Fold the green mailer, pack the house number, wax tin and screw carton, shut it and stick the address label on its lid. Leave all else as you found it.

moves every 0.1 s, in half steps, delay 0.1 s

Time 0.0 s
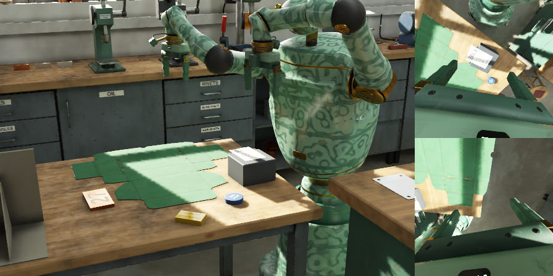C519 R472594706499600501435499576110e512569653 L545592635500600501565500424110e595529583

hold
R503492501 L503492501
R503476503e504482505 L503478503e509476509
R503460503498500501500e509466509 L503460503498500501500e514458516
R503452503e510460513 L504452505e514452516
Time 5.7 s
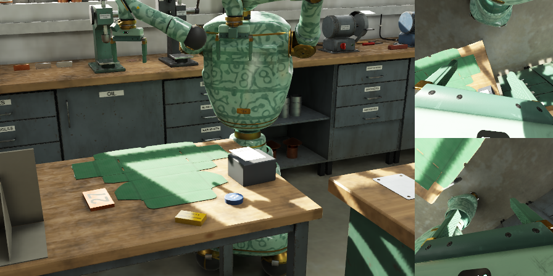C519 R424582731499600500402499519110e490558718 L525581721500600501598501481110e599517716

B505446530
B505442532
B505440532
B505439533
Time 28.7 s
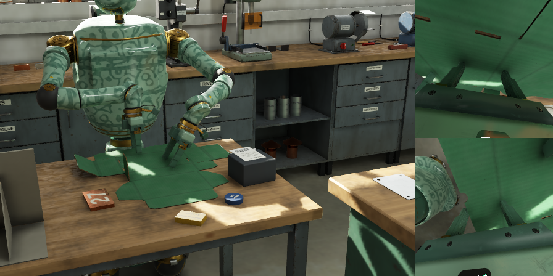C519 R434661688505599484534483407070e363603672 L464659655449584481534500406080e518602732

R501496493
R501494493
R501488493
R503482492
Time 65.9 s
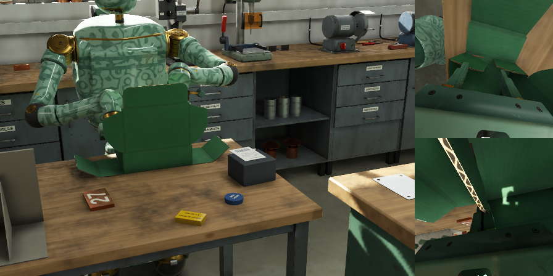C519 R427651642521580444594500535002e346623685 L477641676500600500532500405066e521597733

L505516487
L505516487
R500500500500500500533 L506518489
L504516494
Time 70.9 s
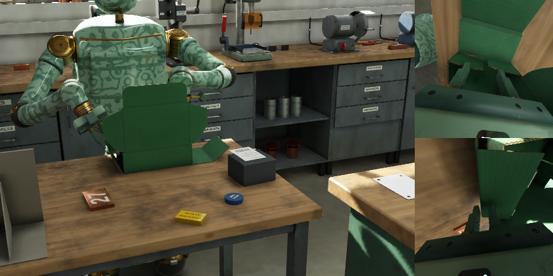C519 R418640644554581476579461547032e331624690 L478643672500600499532500405059e519598731

R527504501502496490500
R536506506502496495500
R540508511501500502500
R537514510498506510503
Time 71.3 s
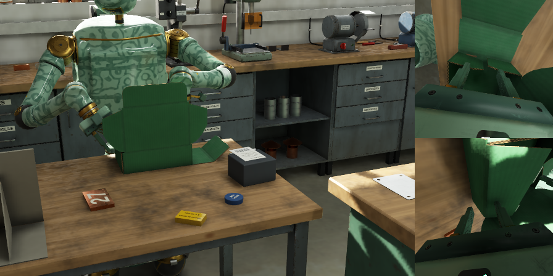C519 R424641645559578480575456548046e334626691 L478643672500600499532499405059e519598731

R528526509495510518500
R514536507492512526493
R502538505491514528500e534506498
R492534501491514528486e530506499
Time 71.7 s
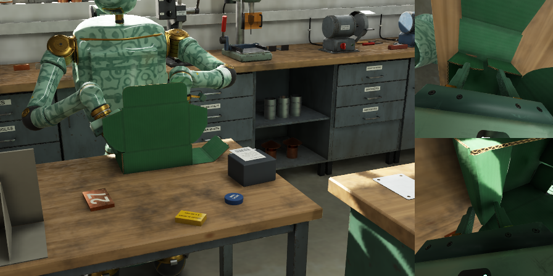C519 R429646647546584472584469544042e341627689 L478643672500600499532500405059e519598731

R487530501493514527500
R489532500492514526503
R496532500493512523500
R498530501494510520496
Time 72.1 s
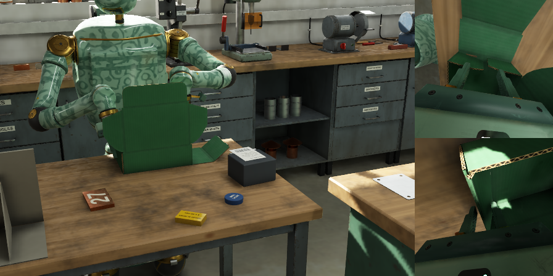C519 R427652648526589462592488537032e347628689 L478643672500600500532500405059e519598731

R496520500495508518500
R492512497498506514472
R489506494
R490504493
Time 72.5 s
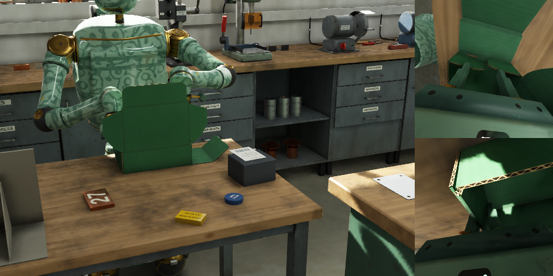C519 R426654648515590459595499532014e352628689 L478643672499600500532500405060e519598731

R493502494
hold
hold
hold
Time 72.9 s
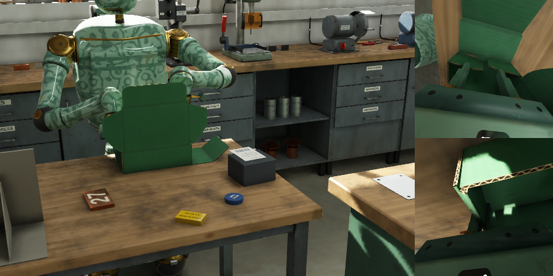C519 R426655648515590459595499532009e351628689 L478643672499600500532500405060e519598731

hold
hold
R496500495500500500500
hold
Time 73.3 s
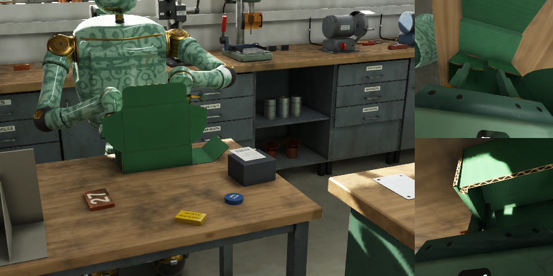C519 R426655648514590459595500532009e352628689 L478643672499600500532500405060e519598731

hold
hold
hold
R498504496501500497506
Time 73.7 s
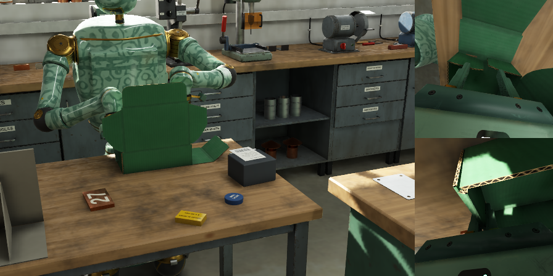C519 R425655648513590458595501532008e352628689 L478643672499600500532500405060e519598731

R501508497
R501514497
R501524497500500500500
R498532496501502502500
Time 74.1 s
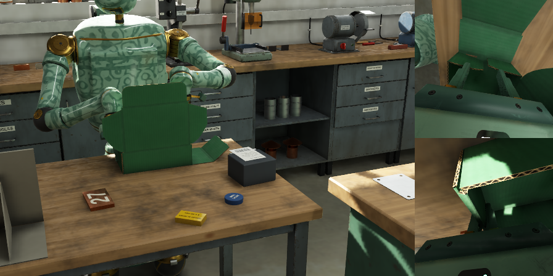C519 R426655648514590458595500532009e352628689 L478643672500600500532500405060e519598731

R499534498502502504506
R497534497500504509500
R496534495498508514500
R495532494493512519500
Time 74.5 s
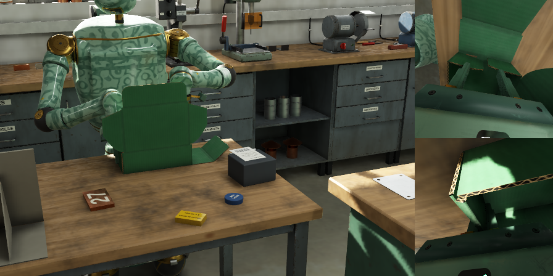C519 R425657648511590459595503531010e352628689 L478643672500600500532500405060e519598731

R495532494489514520506
R495534494489514520506
R495534494490512518506
R496534495491512513506
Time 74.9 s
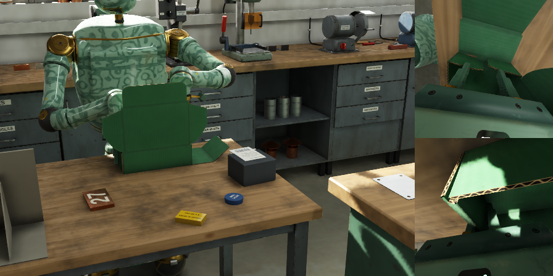C519 R425657647502590457595511528015e356629689 L478643672500600500532500405060e519598731

R498534495492510510506
hold
R498534495493508508510
hold
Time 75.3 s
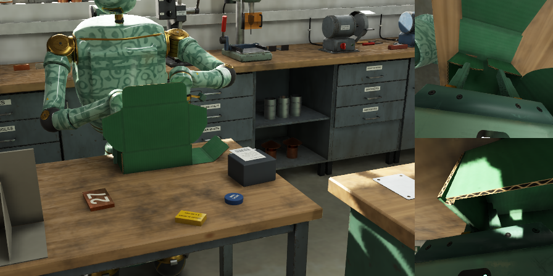C519 R424658647499590457595514527027e358629689 L478643672500600500532500405060e519598731

hold
hold
L503512503500502500497
L512480503497516499500e510496508
R502526495490506502508 L528446503492534497496e524482515
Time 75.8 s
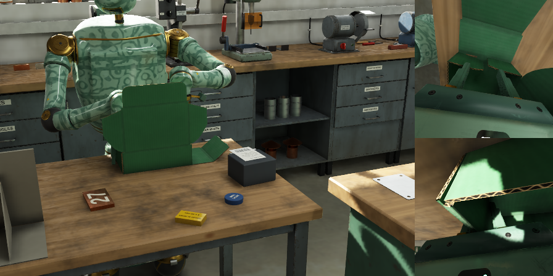C519 R424658648498591458595515527028e359629689 L478643672499600500531500405057e519598731

R501520493 L548446505486560498500e534494533
R501514493 L564474506484580498496e536522552
L572496509483590497500e531540563
R502516495489506500500 L574500508480594496496e525544565
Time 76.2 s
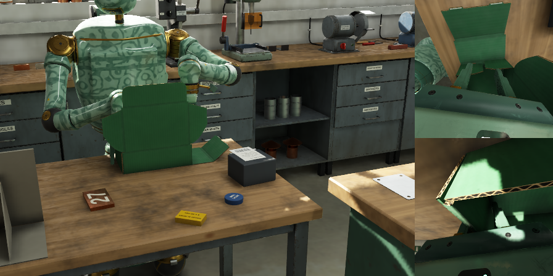C519 R424658648497590458595516527036e359629689 L487634674499600490490490401049e526599738

L572502509480594496500e520542563
R500518496 L572504509483594497496e516538559
L577512511483592497500
L584524515486586498496
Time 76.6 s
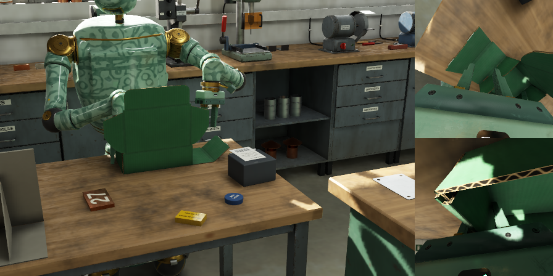C519 R424658647496590457595516526036e359629689 L503634676490597478429478434041e530607752

L581548518493558499500
L570564519501528502496
L543548512503510501500
L514518502500502500496
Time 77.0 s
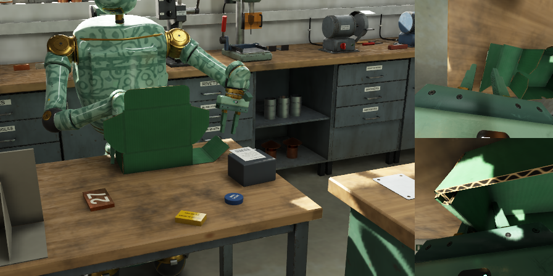C519 R424658647496590457595516526036e359629689 L520643680480595479408474472033e531613760

hold
L499500498502500499496
hold
L501502497500500500496
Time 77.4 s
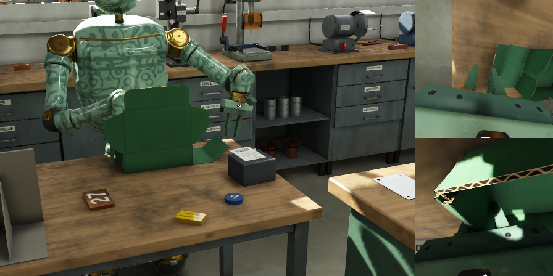C519 R424658647496590457595516526036e359629689 L522645681479596479407474473025e531614761

hold
L501502497500500500496
hold
L502502499500500500496
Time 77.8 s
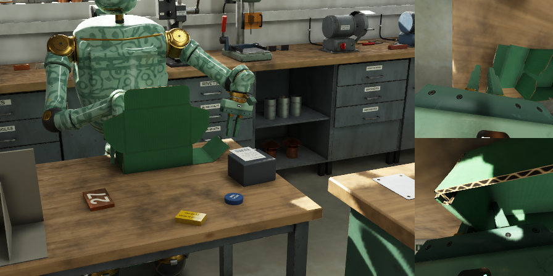C519 R424658647496590457595516526036e359629689 L522645680479596479407474473017e531614761

hold
L499502498500500500497
hold
L501502497500500500497
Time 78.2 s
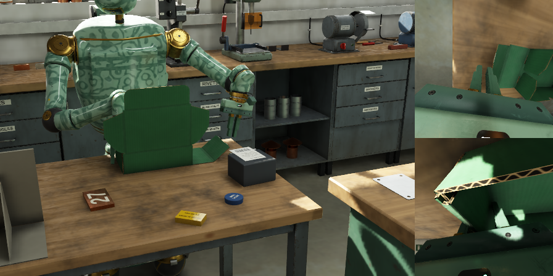C519 R424658647496590457595516526036e359629689 L522645681480596479407474473010e531614761

hold
L501506497502500499495
L501528497e486518498
L499550494
